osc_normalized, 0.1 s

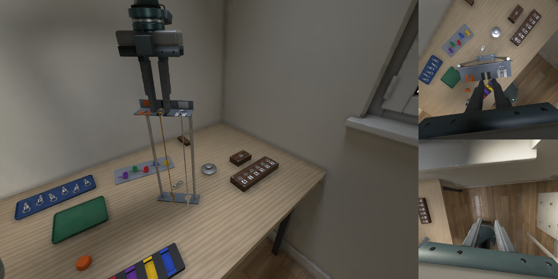R 516 -479 492, 0 0 -100, -68 -73 0, 37. L 498 310 405, 0 0 -100, 28 -96 0, 24. Base. Camera 138 33 563, 80 32 -50, 37 -93 0

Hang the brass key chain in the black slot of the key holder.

[0.000, 0.000, 0.000, 0.000, 0.000, 0.000, 0.43, -0.002, 0.006, 0.000, 0.000, 0.000, 0.000, 0.78, 0.000, 0.000, 0.000]
